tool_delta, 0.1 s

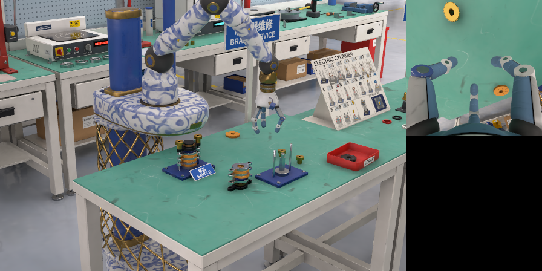R 249 765 2131, 1 100 -1, -92 1 40, 71, tips 0 -44 146, 38 22 147, -38 22 147. Base. Camera 848, 0 35 94, 100 -1 0

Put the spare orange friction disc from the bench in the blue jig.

R474554515499500468501t500500500i500500500m499500500 B500500500
